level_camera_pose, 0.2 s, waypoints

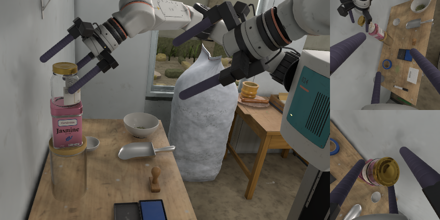R -228 245 666, -69 64 -35, -58 -77 -28, 94. L 73 162 538, -64 63 44, 75 38 54, 116. Camera 617, 5 42 91, 99 -12 0
R443561417431564465442423472094 L518541385436563544575538554116

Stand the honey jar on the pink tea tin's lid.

R450560420431564466442424471097 L518540385436563544575538554116
